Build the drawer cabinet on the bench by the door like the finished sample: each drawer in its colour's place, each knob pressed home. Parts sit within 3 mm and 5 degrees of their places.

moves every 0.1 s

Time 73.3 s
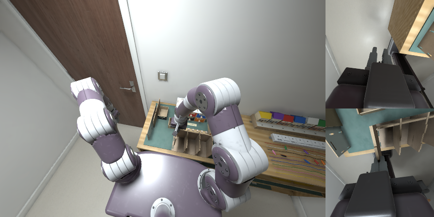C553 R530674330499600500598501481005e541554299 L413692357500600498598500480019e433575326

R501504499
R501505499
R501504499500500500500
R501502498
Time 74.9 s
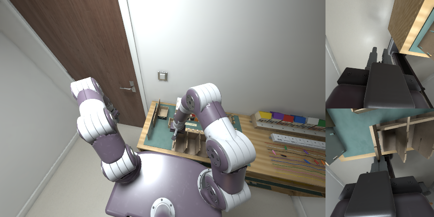C553 R531690330499600500598501481005e538566308 L413692357500600499598500480019e433575326

R501505499
R501506499
R500505499
R500503498
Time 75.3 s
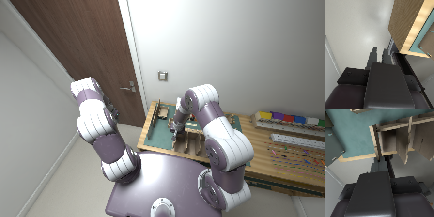C553 R531693330499600500598501480005e538568309 L413692357500600498598500480019e433575326

R501500498
hold
hold
R501515499
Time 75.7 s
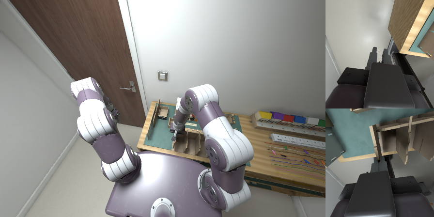C553 R531694330499600500598501481005e538569310 L413692357500600498598500480019e433575326

R500531499
R500535499
R500529499499501500500
R501519499
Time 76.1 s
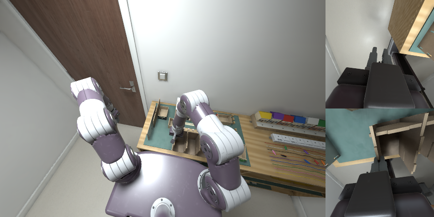C553 R530707330499600498598500480005e536580315 L413692357500600498598500479019e433575326

R501511499
R501504498501500500500
hold
hold
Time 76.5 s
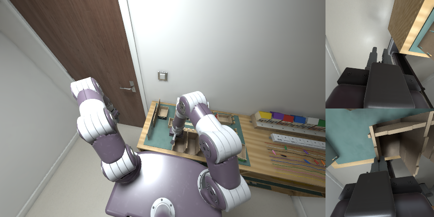C553 R531709330500600499598500480005e535583316 L413692357500600499598500480019e433575326

hold
R501500499500500500513
hold
hold
hold
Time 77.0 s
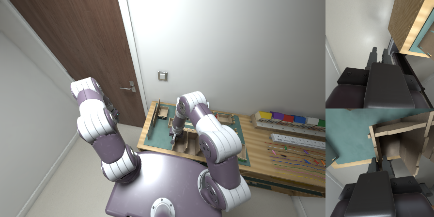C553 R531709330500600499598500480018e535583316 L413692357500600498598500480019e433575326

hold
hold
R501487499 L517501513
R502475499 L534503526
R511471502499502500500 L543503532501500499500
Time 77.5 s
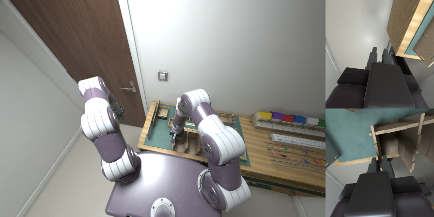C553 R531703330500600499598500480018e537579314 L422693365500600498598500480019e438577330

R522475504498505499500 L544502532
R536482507497510498500 L543502532502500499500
R548488509495513498500 L543502532
R555493510495516499500 L544502531503500499500
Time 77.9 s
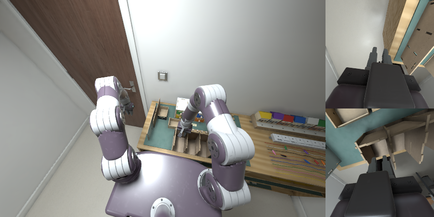C553 R547696333500600494594497465018e547572314 L439694379500600500598500480019e448581337

R557496509495517499500 L545502531504500499500
R557497507496517499500 L545501530504500499500
R557497507497517499500 L545500530505500499500
R556498507497517499500 L544500529505500499500
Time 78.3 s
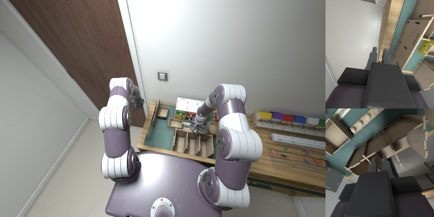C553 R570695337498599488582495443018e565573316 L457695392501600506598500480019e459585341

R556498506498517499500 L544500529506500499500
R556497506499517500500 L545501529506499499500
R556497505500516500500 L546500529506499498500
R556496505500516500500 L547500528507500498500
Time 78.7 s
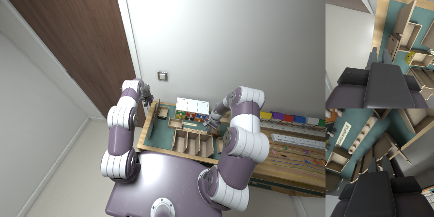C554 R593694339494599487566495425018e581576315 L475696404502599513598501481019e470592344

R556496505501516499500 L547501528508500498500
R556496504502517499500 L546503527508499497500
R556495504503517499500 L543505524508499497500
R555495503503516499500 L527504514506500498500
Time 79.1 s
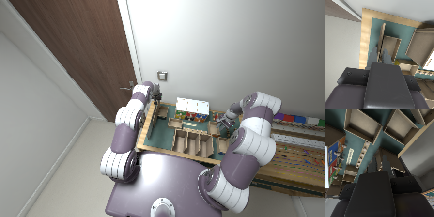C554 R617692341491599492546497411018e595579311 L493698415504597523598500481019e479600346

R552495502503515499500 L510501505
R533496501502509499500
hold
hold
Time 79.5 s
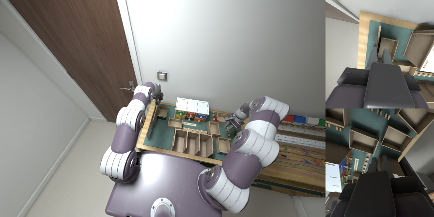C553 R628691342491599495536499407018e603583308 L494698416505597525598500481019e480602346

hold
R499499499 L499499499
hold
hold
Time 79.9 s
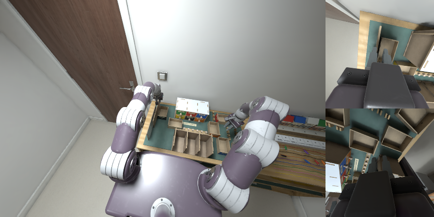C554 R628691342491600495536499407018e603583308 L494698416505597525598500481019e481602346

R498499499
hold
hold
hold
hold
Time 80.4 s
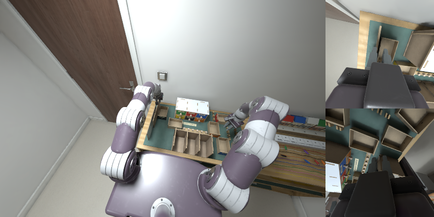C553 R628691342491600495536499407018e603583308 L494698416505597525598500481019e481602346

L495510497
L492520495
R499499499 L493524496
L496521500
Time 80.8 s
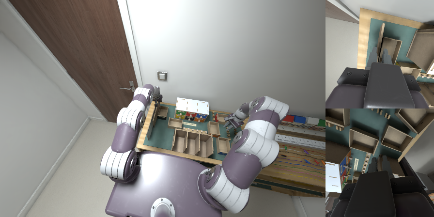C553 R628691342491600495536499407018e603583308 L492705415505597525598500481019e480606346

L499520503
L500518504
L500511501
hold
